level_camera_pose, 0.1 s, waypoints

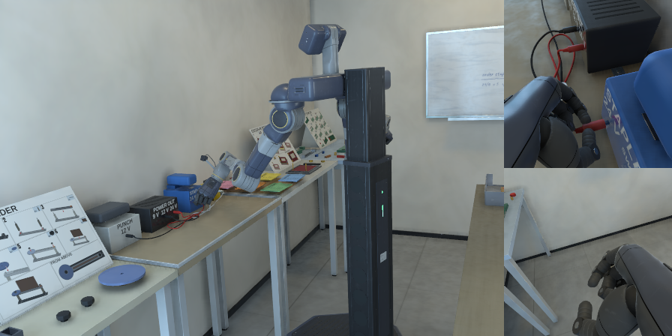R 633 425 2554, -36 71 60, 86 0 52, 10, tips 17 29 106, 18 65 108, 6 43 74, -10 40 66, -21 39 59. L -279 575 2089, -44 84 31, 39 -13 91, 0, tips 17 -35 106, 18 -56 109, 7 -44 64, -10 -43 56, -22 -42 52. Base. Camera 610, -1 20 98, 100 7 0
R658606888464571560586500552010t500500500i500500500m500500500r500500500l500500500 L430644772456584531539487591000t500500500i500500500m500500500r500500500l500500500 B500500500

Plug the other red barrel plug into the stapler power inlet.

R658606888465572560586500551011 L428643774456584531539487591001t503478486i505521484m500499499l500500499 B500500499
